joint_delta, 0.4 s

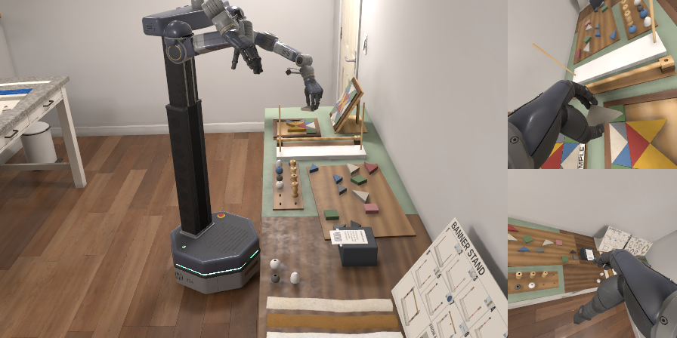R joints -8 107 63 75 -64 -101 -55, 545 -402 538, 3 0 -100, 100 -9 3, 96, tips 15 -12 123, 21 106 124, 4 106 125, -13 107 122, -28 104 102. L joints 79 68 -103 93 82 -44 -26, 471 297 152, 0 0 -100, -80 60 0, 38, tips 15 -20 124, 24 -73 125, 6 -73 125, -10 -42 56, -22 -41 51. Torso joints 758. Base. Camera 1481 -1837 1009, -48 75 -46, 85 52 -4

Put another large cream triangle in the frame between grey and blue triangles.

R503499502496501501501500t500500500 L497500500499499500503485t501488498i499506499m500506499r500501501l500500500 B456571501
